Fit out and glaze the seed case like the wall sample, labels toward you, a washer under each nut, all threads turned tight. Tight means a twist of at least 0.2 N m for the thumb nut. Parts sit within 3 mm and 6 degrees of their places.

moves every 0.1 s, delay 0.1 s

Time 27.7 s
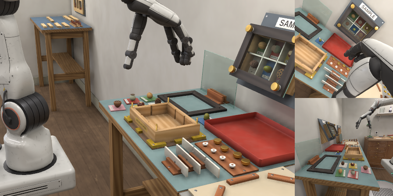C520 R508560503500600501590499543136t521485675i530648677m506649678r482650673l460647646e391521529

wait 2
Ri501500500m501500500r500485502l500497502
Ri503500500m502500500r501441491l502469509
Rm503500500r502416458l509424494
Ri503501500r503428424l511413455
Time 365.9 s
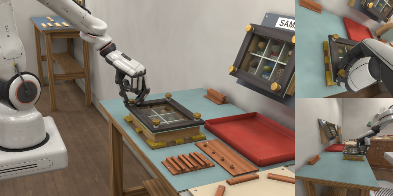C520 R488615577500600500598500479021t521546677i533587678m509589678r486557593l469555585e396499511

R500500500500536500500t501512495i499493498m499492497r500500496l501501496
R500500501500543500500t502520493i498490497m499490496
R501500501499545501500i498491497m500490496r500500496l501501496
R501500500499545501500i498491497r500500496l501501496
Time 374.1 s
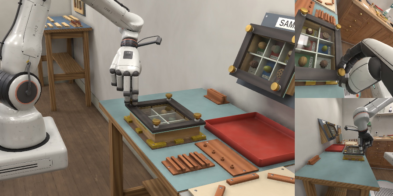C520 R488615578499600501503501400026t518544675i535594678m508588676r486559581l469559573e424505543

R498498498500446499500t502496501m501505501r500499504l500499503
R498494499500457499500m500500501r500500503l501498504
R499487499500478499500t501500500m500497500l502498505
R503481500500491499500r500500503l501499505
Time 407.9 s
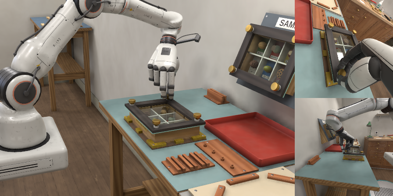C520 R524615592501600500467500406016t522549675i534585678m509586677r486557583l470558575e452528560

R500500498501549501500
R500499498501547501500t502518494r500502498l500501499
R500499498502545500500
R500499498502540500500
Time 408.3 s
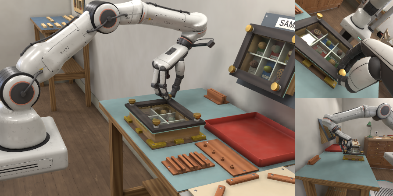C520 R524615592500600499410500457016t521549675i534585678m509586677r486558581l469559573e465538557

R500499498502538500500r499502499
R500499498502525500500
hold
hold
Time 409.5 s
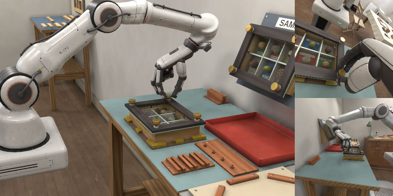C520 R524614591500600501401500489020t522547675i535587678m509589677r486561579l469560572e466536552

R498500501499453499500t500497500i500504500
R497500501498450499500i500502500m500501500
R497499500498448500500i500502500r500498503l501498503
R498499499498448500500t500498501m500499500r501499505l500498504
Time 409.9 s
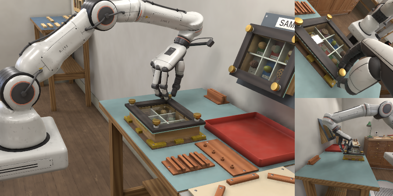C520 R524615592500600502431502427028t522543675i534592678m509592677r486561579l469560572e460534559

R498499499499447499500m500501500r501495507l500497508
R498498499499448499500t500498501r501498508l500499505
R498497499499449499500i499500500r499500506
R498498499500448499500r499501505l501500502
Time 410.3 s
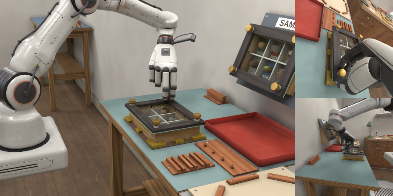C520 R524615592499600501503501400030t521541676i534593678m509592677r487557587l469557579e445520558

R498498499500449499500r499500503l501500502
R497498498500450499500t500499501r500500503l501500502
R497498498500451499500r500500502l500500502
R498498497501453499500
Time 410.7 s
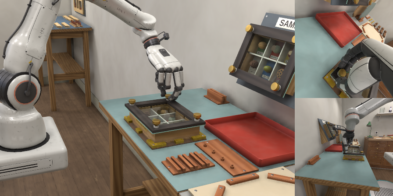C520 R523615592499600500572501430031t521540677i533593678m509593677r486557592l469557582e430507546

R498497497501456499500l500499502
R498498497501459499500
R499498498501469499500l501499501
R500498498501486499500
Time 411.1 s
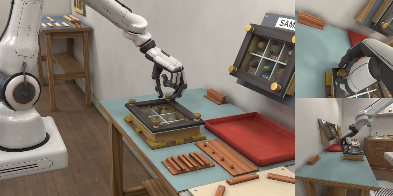C520 R523615592499600499600501491032t521540677i533593678m509593677r486558594l469556584e420501533

R500498498501496499500
hold
hold
R500500499500502500500t500508500i500494500m500496501
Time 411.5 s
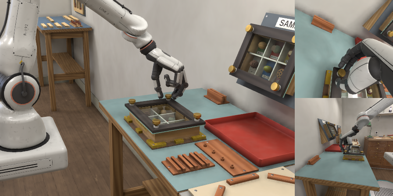C520 R523614592500600500600500505032t521540677i533593678m509593677r486557594l470555584e418501530

hold
R499500500500502500500t500507499i500494499m500496500
R499499500500503500500t500502499i500498499
R499499500500505500500t501507498i500496499m500497499r500500499l500500499
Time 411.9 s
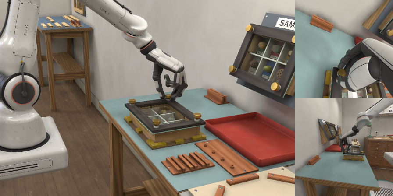C520 R523615592500600500600500502021t521547677i534588678m509589678r486557594l470555584e418501531

R499499499500511500500t501511497i499494498m500496498r500500496l501500496
R500499500500525500500t501511497m500495498l501501496
R500500501500539500500t501513496i498492498m500494498r500500496l501501496
R500500501500547499500t502515495i498491497m500494497r500500496l501501496
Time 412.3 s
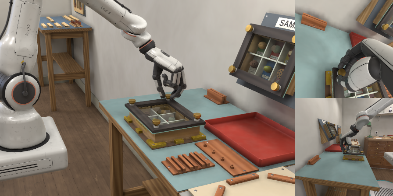C520 R523615592500600501598501481017t521549676i534587678m509587677r486557590l470556581e420502534

R501499500499549500500t503517494i498490497m500493497r500500496
R501499500499550501500t504520493i498489496m499491496r500501496l500501497
R501499500499550501500i498489497r500501496l500501497
R501499499499552501500r500501496l500501497
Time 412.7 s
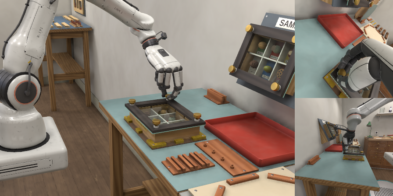C520 R523615592501600501560501420016t520549676i534587678m509587677r486557586l470557577e432509548

R501499499500552501500m500492497r500501496l500501497
R501499499500552501500
R501499498500551502500i498489496r499502498l500501498
R501499498501551501500
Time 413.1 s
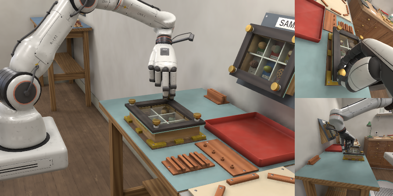C520 R524615592502600500486500401016t520550676i534587678m508586677r486559581l469559573e448523559

R501499498501551501500
R500499498502550501500t504520494r500502499
R500499497502548501500
R500498497502545501500
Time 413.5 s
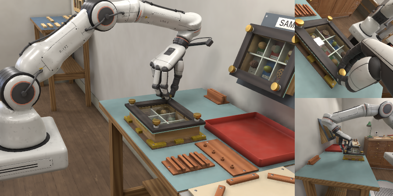C520 R524615592501600499420500440016t521550676i534587678m509586677r486560580l469559572e462536559

R500498497502543501500
R500498497502539500500
R500498498502525500500
hold
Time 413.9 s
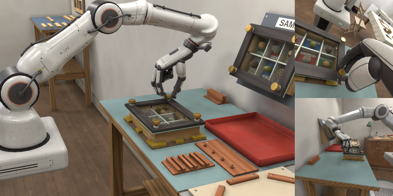C520 R524615591500600499400500500016t520549676i534586678m509586677r486561580l469559572e467536551

hold
R500498499501500500500t504514496i499492498m500495498r499500499
Rt504513496
hold
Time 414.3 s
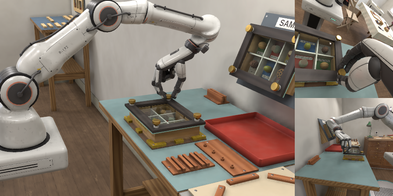C520 R524615591500600500400500508016t521550676i534587678m509586677r486561580l469559572e467535549

Rt503512496m500495498
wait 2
R500498498
hold
Rt504514496i498491497m500494498
R499497498t504517495i498490496m500493497
Rt504519494i497489496m500492496
Rt502511497i499494498m500496498
R499497498500498499500t500501500i500500501m499500500
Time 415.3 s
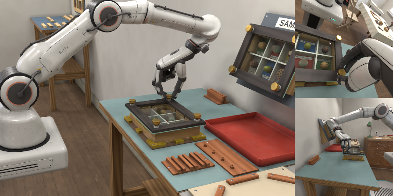C520 R525615591500600501400500508016t521549676i534587678m509586677r485561579l469559572e467535549

R499497498500496499500t500499500i501501500m500501500
R499497499500494500500t500498500i500502500m500502500
R499499499500486501500t500498500i500502500m501502500
R499500500500473500500t500498500i500503500m500502500
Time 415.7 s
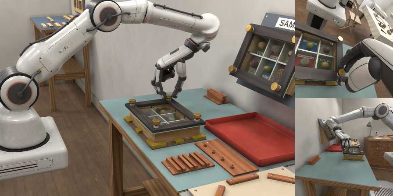C520 R525614591500600501400500500021t521547676i534588678m509589677r485561579l469559572e466535550

R498500501500465500500t500494500i500504500m500505500r500499502l500499502
R498500502499458500500m500505500r500497509l501497507
R498501501499452499500m500503500r500498506l501498505
R497501501499448499500t501498500m500499500r501496506l501498508
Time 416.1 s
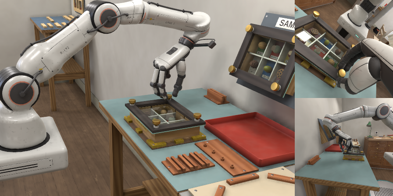C520 R525614592500600502416501446031t521541676i534593678m509594678r485559585l469557576e465537556

R497499500498448500500i499500500r501497505
R497499500498448500500l501499506
R498499500499448499500r500500503l501500503
R497498499500447499500r500501502
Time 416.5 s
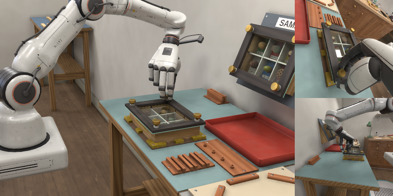C520 R524615592499600501480501402031t521540676i533593678m509593677r486555591l470555583e452527560

R497498499500449499500r500501502l500500501
R497499499500449499500
R497499499500450499500r499501502
R497498499500451499500
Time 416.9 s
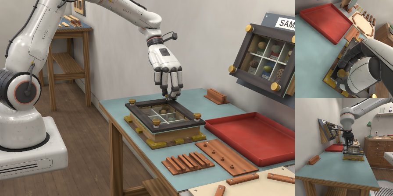C520 R524615592499600500555501416031t522540676i533593678m509593677r486556593l470555584e436512551

R497498499501452499500
R498499498501454499500
R498499497501458499500
R498499497502461499500
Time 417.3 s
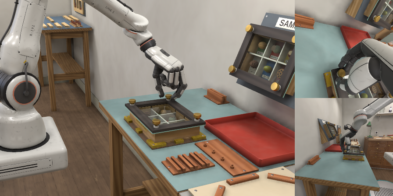C520 R523615592499600499596500473031t522540676i533593678m509593677r486557594l469555585e423503537

R498498498502474499500
hold
R499499499501499500500
R500499499501500500500
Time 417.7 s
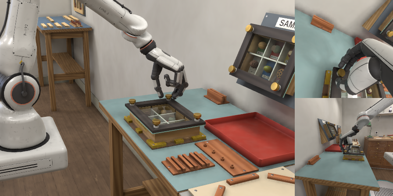C520 R523614591500600500600500504031t522540676i533593678m509593677r486557594l469555585e418501530

hold
Rt500501500i500498500m500499500
R499500500500501500500t500504500i500495500m500496500
R499500500500502500500i500495500
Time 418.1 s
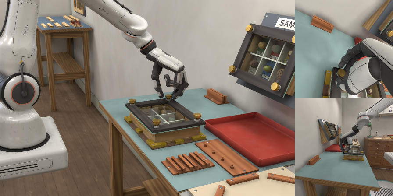C520 R523614591500600501600500504030t522541676i533592678m509592677r486557594l469555585e418501530

R499500500500502500500t500504500i500495500m500496500
R500500500500502500500t500503500i500499499m500496500
R499500499500505500500t500503500m500496500
R499499499500509500500t500499500i500498500m500501500
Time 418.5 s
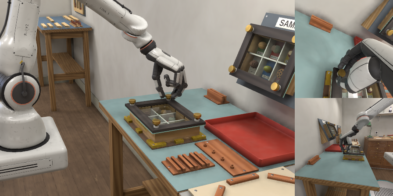C520 R523614592500600500600500500021t522546676i534588678m509587678r486557594l469555585e418501531

R499499500500521500500t500506498i499494499m500497498r500500498l501500498
R499500501500536500500t501514496i499490498m500493497r500500496l501501496
R500500501499546500500t502520494i498488496m499490496r500500496
R500500501499548500500r500500496l501501496
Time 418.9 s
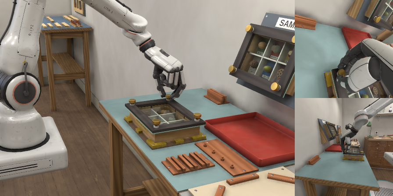C520 R523614592500600501592500460017t521549675i534586678m509587677r486557591l470556582e422502536

R500500500499548500500t502518494i498489496m499490496r500500496l501501497
R500500500499549501500t502518494r500501496l501501497
R500500500500549501500r500501496l500501497
R501500499500548501500r500501496l500501497
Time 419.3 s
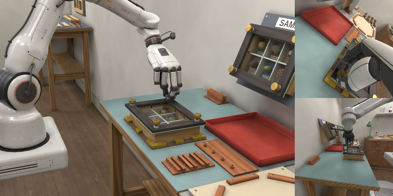C520 R524615592501600501541500409016t521549675i534586678m508586677r486558586l470557578e435511551

R501500499500549501500
R501500499500548502500i498489497r500501496l500501497
R500500498501548502500
R500500498501549501500
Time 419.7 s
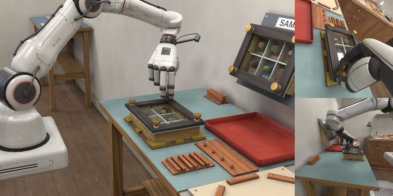C520 R524615592501600500467500405015t521549675i534586678m508586677r486558582l469559574e450525560

R500500498501548501500r499502498l500501498
R501500498501549501500
R501500497501547501500
R500499497501543501500t505518494r500502499
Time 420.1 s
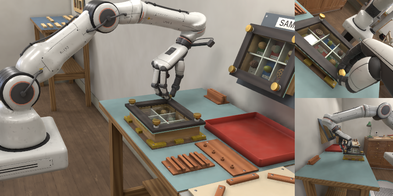C520 R524615592501600499412500452015t519549675i534585678m508586677r485560580l469560572e463537558

R500499497502535500500
R500499498502518500500t508519494
hold
hold
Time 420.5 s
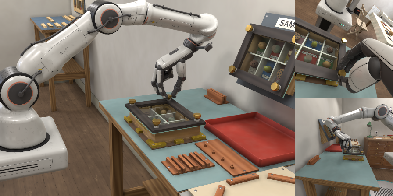C520 R524615591500600499400500490015t517549675i534584678m508587677r486561579l469560572e467537552

R499499499501510500500t510519494
R500500499501519500500
R500500499501514500500t511519494
hold
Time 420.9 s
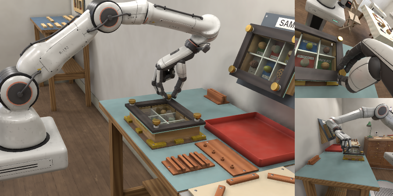C520 R524615591500600500400500507014t520550675i534583678m508587677r486561579l469560572e467535550

R500499501
hold
Rt505514496i498493498m500491497
Rt501505499i499498499m500497499
R499499500500498499500t500499500i500501500m500501500
R500499500500495499500t500499500i500501500m500501500
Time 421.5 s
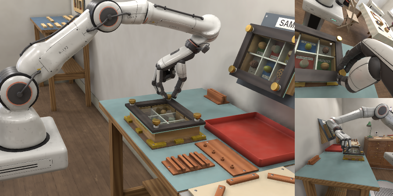C520 R525615591500600500400500508015t521549675i534583678m508588678r486561579l469560572e467535549

R500499501500490500500t500498500i500502500m500502500
R499499501500478500500t500498500i500502500m500502500
R498500501500468500500t500495500i500506500m500505500r500499502l500499502
R499500501500461500500t500495500i499508500l501496504
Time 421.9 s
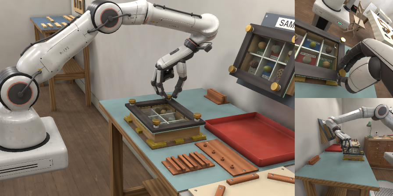C520 R525614591500600501401500489020t521547676i535586678m508590678r486561579l469560572e467536552

R498500501499454500500t500495501i499506500m501502500r500497508l500498506
R498500501499449499500i499502500r500498505l501498508
R497499501499448499500t501498501r500498509l501499507
R498498500499448500500r500499507l501499505
